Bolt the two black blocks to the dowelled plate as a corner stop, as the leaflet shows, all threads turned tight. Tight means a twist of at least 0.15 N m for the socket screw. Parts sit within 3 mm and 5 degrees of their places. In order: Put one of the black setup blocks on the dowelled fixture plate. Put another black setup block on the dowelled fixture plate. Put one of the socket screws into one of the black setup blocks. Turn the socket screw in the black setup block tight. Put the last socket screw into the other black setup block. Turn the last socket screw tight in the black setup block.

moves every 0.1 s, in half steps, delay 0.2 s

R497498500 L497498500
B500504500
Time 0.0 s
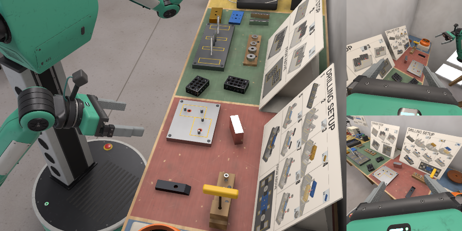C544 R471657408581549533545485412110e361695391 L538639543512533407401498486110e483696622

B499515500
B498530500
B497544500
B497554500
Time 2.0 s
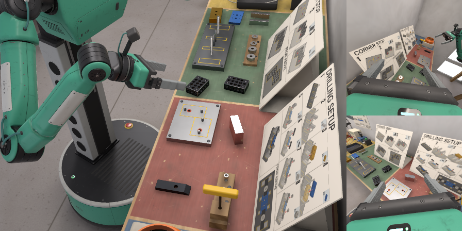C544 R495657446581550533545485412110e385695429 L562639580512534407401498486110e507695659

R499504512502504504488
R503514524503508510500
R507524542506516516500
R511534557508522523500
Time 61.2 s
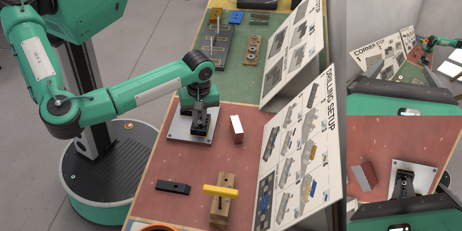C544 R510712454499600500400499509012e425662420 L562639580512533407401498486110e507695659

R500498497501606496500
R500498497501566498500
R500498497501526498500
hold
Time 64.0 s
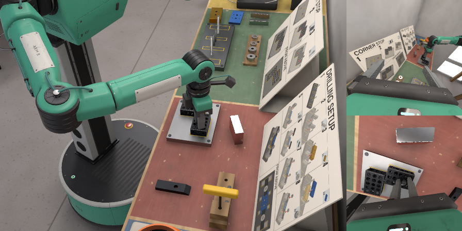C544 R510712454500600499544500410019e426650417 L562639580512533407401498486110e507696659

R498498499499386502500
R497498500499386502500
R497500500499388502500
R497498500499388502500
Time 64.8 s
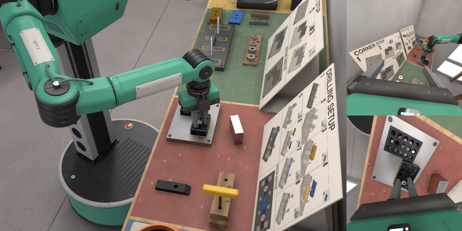C544 R510712454500600500585500552019e427645416 L562639580512533407401498486110e507696659

R497498500499388502500
R497498500499386502500
R497498500499394502500
R497500500499434502500
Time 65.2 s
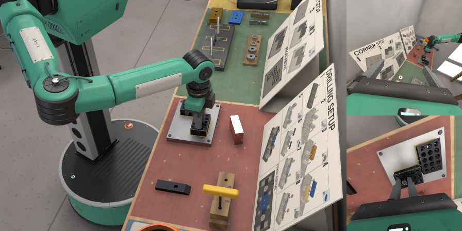C544 R510712454500600500519500598019e427643416 L562639580512533407401498486110e507695659

R497498500500476500500
hold
R497498498500500500481
hold
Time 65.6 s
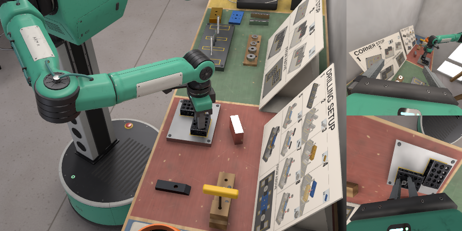C544 R510712454500600500479500598019e428642416 L562639580512533407401498486110e507696659

hold
hold
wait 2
R498498499500546497500
R498498499500592497500
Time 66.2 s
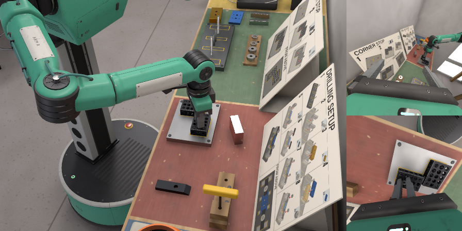C544 R510712454500600500478499598012e428642416 L562639580512533407401498486110e507695659

R498498499501612498500
R498498499501614498500
R498498499501614498500
R498498499500612497500
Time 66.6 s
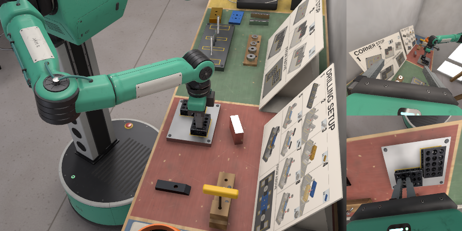C544 R510712454500600500541500591012e427644416 L562639580512533407401498486110e507695659

R498498499501612496500
R498498499501614496500
R498498499502614497500e503506502
R498498499501614498500
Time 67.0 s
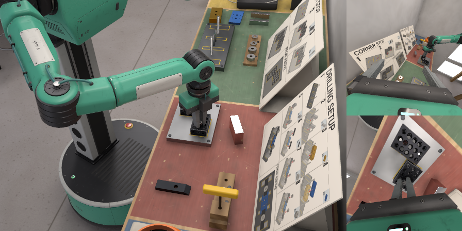C544 R510712454500600500595500531012e427647417 L562639580512533407401498486110e507695659

R498498499500612497500
R498498499500612497500
R498498499501614496500
R498498499501614496500
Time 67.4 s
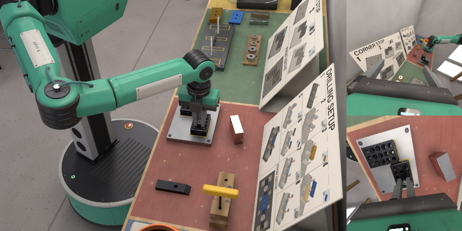C544 R510712454499600500587501451012e427649417 L562639580512533407401498486110e507696659

R498498499500614497500
R498498499500614497500
R498498499500614497500
R500498497500612497500
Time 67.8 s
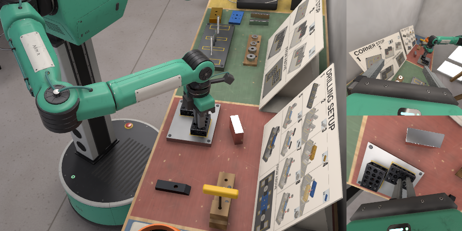C544 R510712454499600500521500402012e426653417 L562639580512533407401498486110e507696659

R500498497501612498500e504510505
R500498497500614497500
R500498497500614497500
R500498497500614497500
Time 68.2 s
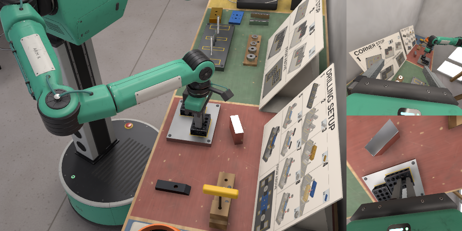C544 R510712454499600500442500418012e426655418 L562639580512533407401498486110e507695659

R500498497500614497500
R500498497500614497500
R500498497501614496500
R500498497501612496500
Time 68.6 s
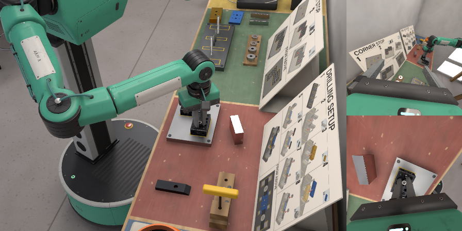C544 R510712454499600500401499488012e425660419 L562639580512533407401498486110e507695659

R500498497502612497500e498518506
R500498497501606498500
R500498497500568497500
R500498497498526499500
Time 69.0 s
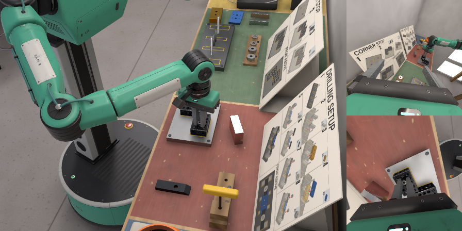C544 R510712454500600501424499565012e425664421 L562639580512533407401498486110e507695659

hold
hold
R500498497500500497510
R500498497500500497507
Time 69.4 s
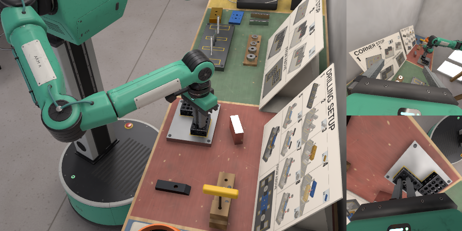C544 R510712454499600500439499579012e425665421 L562639580512533407401498486110e507695659

hold
R497498500500498500500
R497498500500490500500
R497498500500452500500
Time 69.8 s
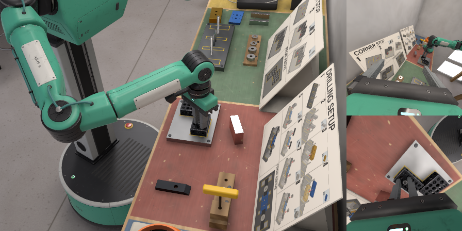C544 R510712453500600500439500579019e425665421 L562639580512534407401498486110e507695659

R497498500499412502500
R497498500497392500500
R496500499497388500500
R496498499499386502500
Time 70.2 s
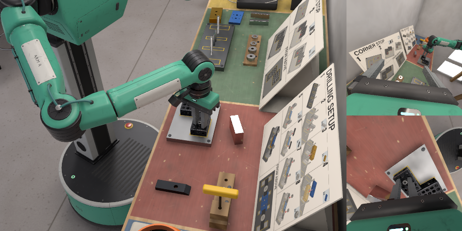C544 R510712454500600500411499546019e425662420 L562639580512533407401498486110e507696659

R496498499499386502500
R498498499499386502500
R497498500499386502500
R497498500499388502500
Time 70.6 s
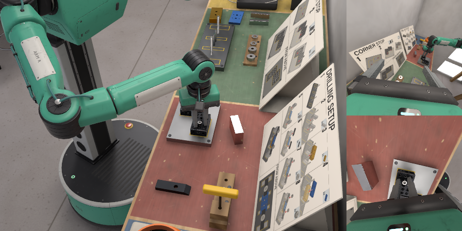C544 R510712454500600500406500465019e426657419 L562639580512533407401498486110e507696659

R497498500500388500500
R497498500500386500500
R497498500499386502500
R497498500499388502500
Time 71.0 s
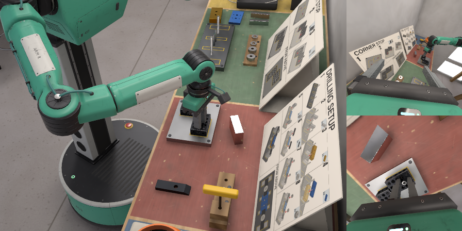C544 R510712454500600500463500407019e426653418 L562639580512533407401498486110e507696659

R497498500499388502500
R497498498499386502500
R498498499499386502500
R497498500500386500500
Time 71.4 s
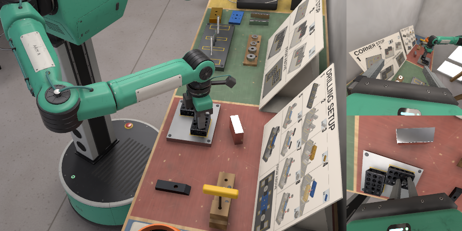C544 R510712454500600499544500410019e427650417 L562639580512533407401498486110e507696659

R497498500500388500500
R496498499499388502500
R497500500499386502500
R497498500499386502500
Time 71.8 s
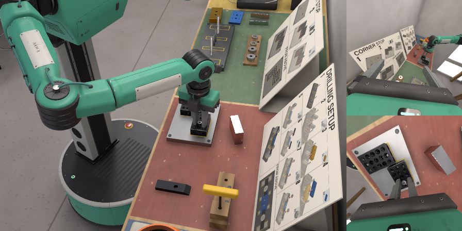C544 R510712454500600500596499472019e427647416 L562639580512533407401498486110e507696659

R498498499499388502500
R498498499499388502500
R497498500499386502500
R497498500499386502500
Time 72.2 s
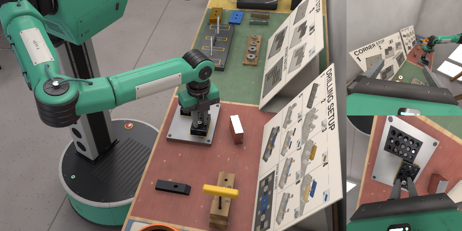C544 R510712454500600500585500552019e427645416 L562639580512533407401498486110e507696659

R497498500499386502500
R497498500499388502500
R496500499499394502500
R496500499499432502500
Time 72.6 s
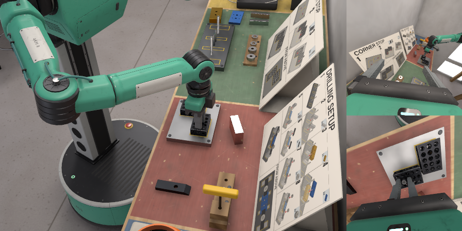C544 R510712454500600500518500598019e427643416 L562639580512533407401498486110e507695659

hold
hold
R498498499500500500481
hold
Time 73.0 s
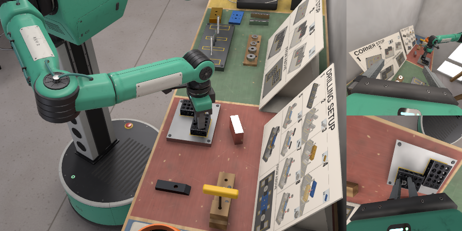C544 R510712454500600500478500598019e428642416 L562639580512533407401498486110e507695659

hold
hold
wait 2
R498498499501546498500
R498498499501594498500
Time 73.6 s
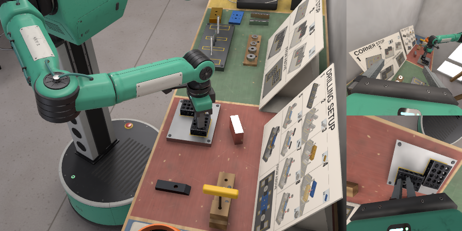C544 R510712454500600500478500598012e428642416 L562639580512533407401498486110e507695659

R498498499501612498500
R498498499501614498500
R498498499500614497500
R498498499501614496500
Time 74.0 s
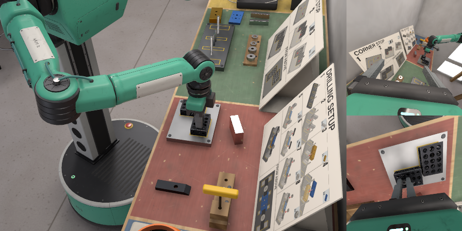C544 R510712454499600500550500587012e427644416 L562639580512533407401498486110e507695659

R498498499501612496500
R498498499501612498500
R498498499501614498500e503506502
R498498499500614497500
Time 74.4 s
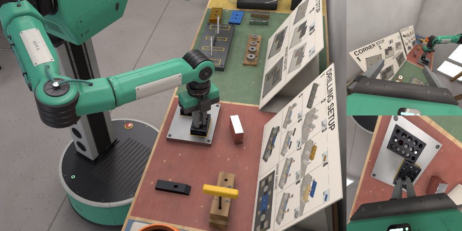C544 R510712454500600500598501521012e427647417 L562639580512533407401498486110e507695659

R498498499500614497500
R500498500501614496500
R500498500501614496500
R500498500501612496500
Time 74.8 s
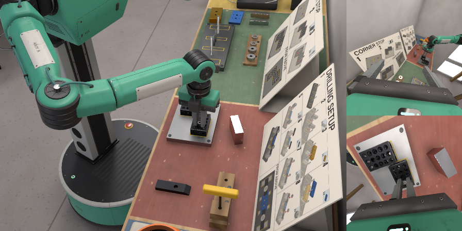C544 R510712454499600500581501441012e427649417 L562639580512533407401498486110e507696659

R500498500500612497500
R500498500500614497500
R501498498500614497500
R501498498500612497500e500508503
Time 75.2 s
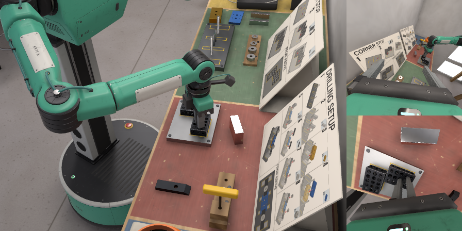C544 R510712454499600500511500401012e426653417 L562639580512533407401498486110e507696659

R501498498500612497500
R500498497500614497500
R500498497501614496500
R500498497501614496500
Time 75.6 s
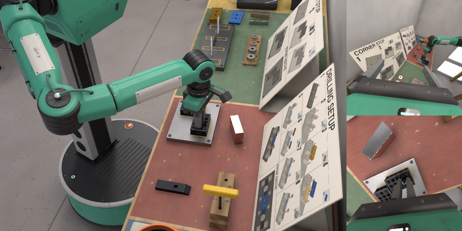C544 R510712454499600500434499425012e426655418 L562639580512533407401498486110e507696659

R500498497500614497500
R500498497501614498500
R500498497501614498500
R500498497500612497500
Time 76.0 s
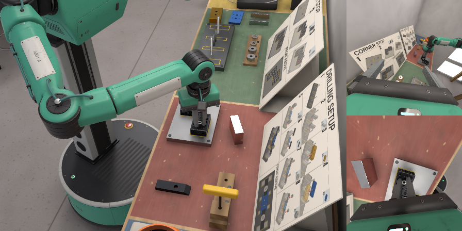C544 R510712454499600501400499498012e425660419 L562639580512533407401498486110e507696659

R500498497500612497500e500518507
R500498497500606497500
R500498497500568497500
R500498497500526497500
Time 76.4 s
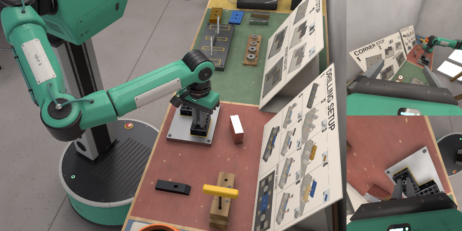C544 R510712454499600500430499571012e425664421 L562639580512533407401498486110e507695659

hold
hold
R500498497498500499510
R500498497498500499507
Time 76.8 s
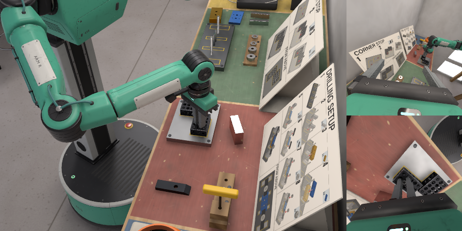C544 R510712454499600500439499579012e425665421 L562639580512533407401498486110e507695659

hold
R497498500501498498500
R497498500501490498500
R497498500500452500500
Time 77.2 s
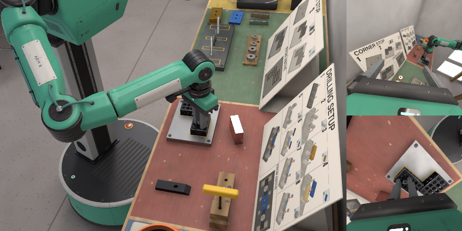C544 R510712454500600500439500579019e425665421 L562639580512533407401498486110e507696659

R497498500499412502500
R496498499499392502500
R496500499499388502500
R497498500499386502500
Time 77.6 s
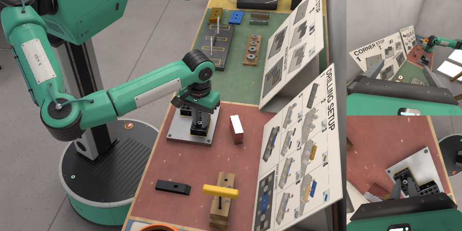C544 R510712454499600500407499536019e425661420 L562639580512533407401498486110e507696659

R497498500500386500500
R497498498500388500500
R497498498497388500500
R497498500497386500500
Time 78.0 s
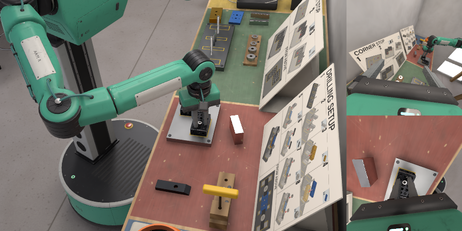C544 R510712454499600501410500456019e425657419 L562639580512533407401498486110e507696659

R498498503499386502500
R497498500499386502500
R497498500500386500500
R496498499500388500500
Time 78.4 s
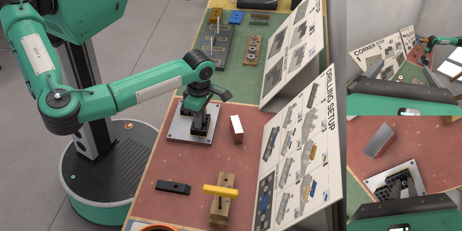C544 R510712454499600499473499404019e426653418 L562639580512533407401498486110e507696659

R497498500499388502500
R498498499499386502500
R498498499499386502500
R496498499499388502500
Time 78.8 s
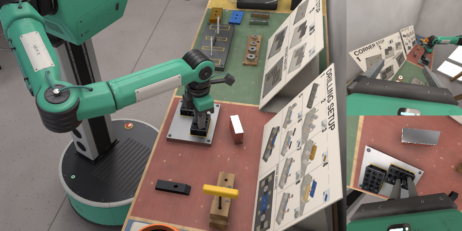C544 R510712454500600500553500415019e426650417 L562639580512533407401498486110e507696659

R497498500499388502500
R497500500499386502500
R497500500499386502500
R498498499499386502500
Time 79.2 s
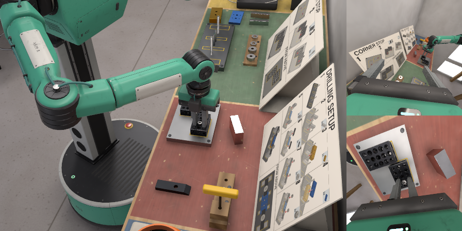C544 R510712454500600499598500482019e427647417 L562639580512533407401498486110e507696659

R497498498499388502500
R496498499499388502500
R497498500499386502500
R497498500499386502500
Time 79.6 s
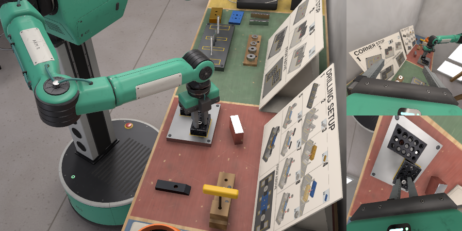C544 R510712453500600500579500561019e427645416 L562639580512534407401498486110e507696659

R497498500499386502500
R497498500499388502500
R497498500499396502500
R497498500499432502500
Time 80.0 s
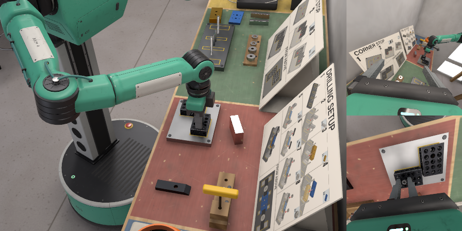C544 R510712454501600500508500600019e427643416 L562639580512533407401498486110e507696659

hold
hold
R498498499500500500481
hold
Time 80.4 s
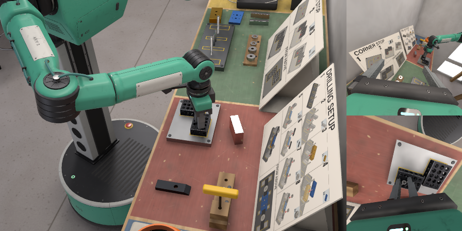C544 R510712454500600500478500598019e428642416 L562639580512533407401498486110e507696659

hold
hold
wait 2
R498498499501546498500
R498498499501594498500
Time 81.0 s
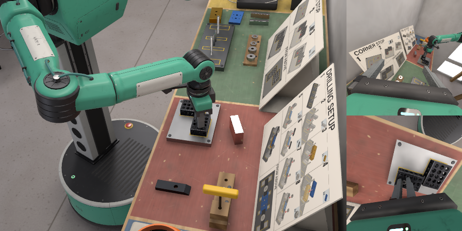C544 R510712454500600500478500598012e428642416 L562639580512533407401498486110e507696659

R498498499501612498500
R498498499502612497500
R498498499501614496500
R498498499501614496500
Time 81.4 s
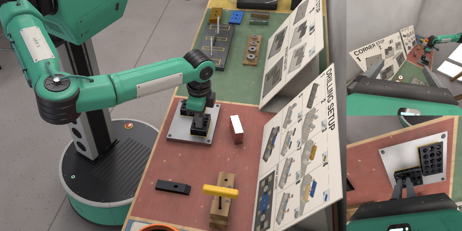C544 R510712454500600500550500587012e427644416 L562639580512533407401498486110e507695659

R498498499501614498500
R498498499501614498500e503504502
R498498499500612497500
R498498499501612496500
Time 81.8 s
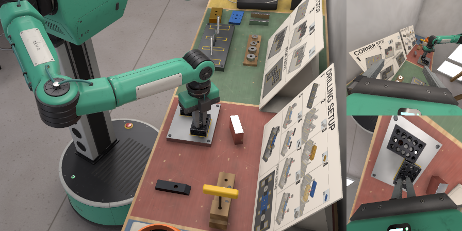C544 R510712454499600500598501521012e427646417 L562639580512533407401498486110e507696659

R498498499501614496500
R500496500501614496500
R500496500500614497500
R500496500501614498500
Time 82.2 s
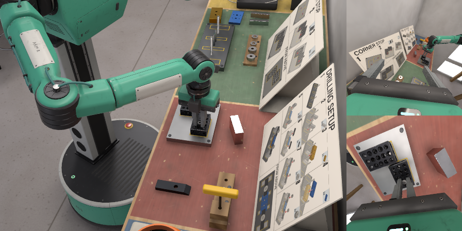C544 R510712454499600500582500442012e427649417 L562639580512533407401498486110e507696659

R500498500501614498500
R498498499500614497500
R497498498500614497500
R497498498500614497500e500510503
